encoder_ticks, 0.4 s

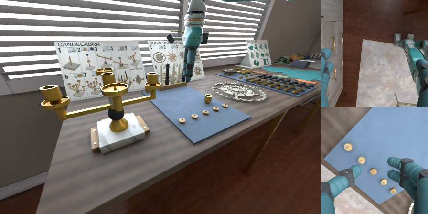R joints 66 76 -48 94 88 -91 76, 486 -377 161, 0 1 -100, 72 -70 -1, 40, tips 0 -29 145, 12 28 146, -12 28 146. L joints 88 137 -54 120 -55 102 -77, 221 468 396, 0 0 -100, 0 -100 0, 126, tips 0 75 145, 12 -74 147, -12 -74 147. Torso joints 464. Base. Head -34 30. Camera 182 -50 277, 72 -48 -50, -56 -83 0
2798,2918,1497,3117,3045,1012,2914,40,0,-29,145,12,28,146,-12,28,146,3045,3606,1430,3413,1424,3212,1173,126,0,75,145,12,-74,147,-12,-74,147,464,0,0,2048,1662,2389

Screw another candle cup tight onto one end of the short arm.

2711,2963,1502,3025,3047,1088,2576,41,0,-29,145,12,29,146,-12,28,146,3045,3605,1430,3413,1424,3212,1173,126,0,75,145,12,-74,147,-12,-74,147,464,0,0,2048,1662,2389
